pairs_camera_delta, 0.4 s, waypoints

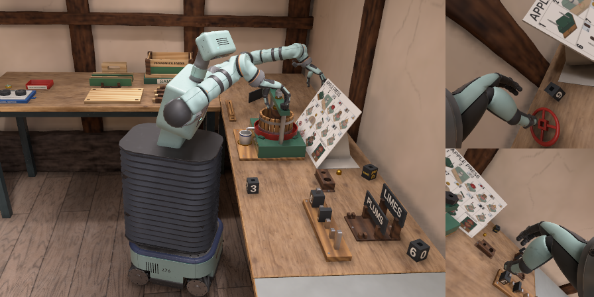R 198 -161 1536, 24 86 46, 97 -23 -7, 48, tips 13 9 104, 18 70 105, 3 69 105. L 489 -333 2222, 7 90 42, -92 -11 37, 58, tips 13 -4 105, 17 -75 105, 3 -74 105. Base. Camera 1689, 3 -88 -47

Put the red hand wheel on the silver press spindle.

R: position x=-17 y=+57 z=-88 rotation rx=+0.2 ry=+1.5 rz=-4.1 grip=-1 thumb thumb_x=+0 thumb_y=+0 thumb_z=+0 index index_x=+0 index_y=+0 index_z=-1 middle middle_x=+0 middle_y=+0 middle_z=+0 | L: position x=+43 y=+88 z=+93 rotation rx=+2.5 ry=-4.3 rz=+4.1 grip=+1 thumb thumb_x=+0 thumb_y=+1 thumb_z=+0 index index_x=+0 index_y=+0 index_z=+0 middle middle_x=+0 middle_y=+0 middle_z=+0 | base forward=+0 left=+0 turn_left=+0.0
